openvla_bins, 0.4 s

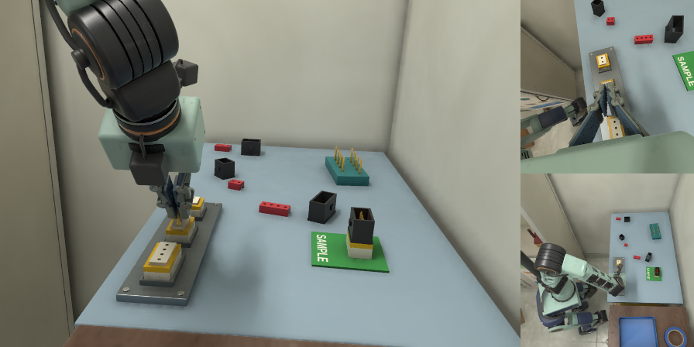R -110 42 604, 0 55 83, 100 4 -3, 3. Base. Camera 301, 4 -95 -32

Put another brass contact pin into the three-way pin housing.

128 128 128 129 128 128 26 128 128 128
